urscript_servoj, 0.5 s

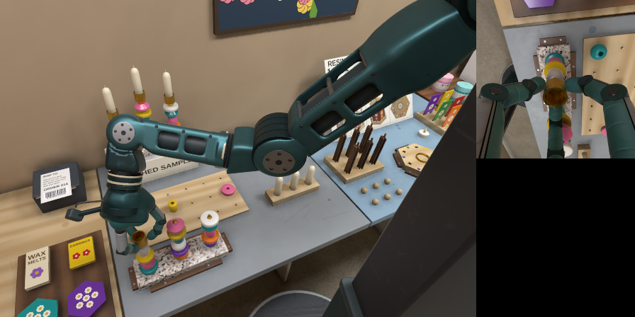R joints -81 32 66 39 -92 99, 92 484 157, 1 0 -100, 97 -25 1, 30, tips 0 -24 152, 19 11 151, -20 12 152. Torso joints 827. Base. Camera -283 316 730, 73 -7 -68, -7 -100 3
servoj([-1.4069, 0.5514, 1.1490, 0.6810, -1.6130, 1.7201])
rq_move(204)
set_thumb([0.000, -0.024, 0.152])
set_index([0.019, 0.011, 0.151])
set_middle([-0.020, 0.012, 0.152])
set_torso([0.827])
set_base([0.000, 0.000, 0.0000])

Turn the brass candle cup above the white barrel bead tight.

servoj([-1.4254, 0.7477, 0.7796, 0.6005, -1.8888, 1.0798])
rq_move(203)
set_thumb([0.000, -0.023, 0.152])
set_index([0.020, 0.012, 0.152])
set_middle([-0.021, 0.012, 0.152])
set_base([0.000, 0.000, -0.0002])
